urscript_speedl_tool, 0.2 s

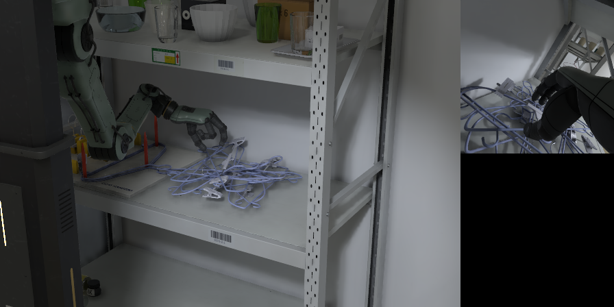R -60 789 2246, 43 90 3, 87 -41 -26, 51, tips 20 17 148, 31 86 150, 8 87 150, -14 49 79. Base. Camera 901, 0 35 94, 100 1 0

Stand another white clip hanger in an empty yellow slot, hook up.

speedl(in_tool([-0.030, 0.108, 0.027, -0.27, 0.02, 0.00]), a=5)
rq_move(180)
set_thumb([0.000, 0.032, 0.000])
set_index([0.000, -0.016, 0.000])
set_middle([0.000, -0.021, 0.000])
set_ring([0.000, 0.000, 0.000])
set_base([0.000, 0.000, 0.00])
